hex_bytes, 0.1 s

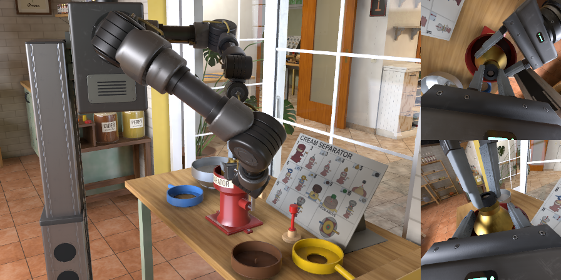R 82 462 1311, -19 13 97, 98 0 19, 72. L 83 422 1313, 0 100 0, -68 0 -74, 29. Base. Camera 678, 0 28 96, 100 0 0

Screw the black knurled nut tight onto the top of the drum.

8008008008008008007E1800800800800800800FD2800800800
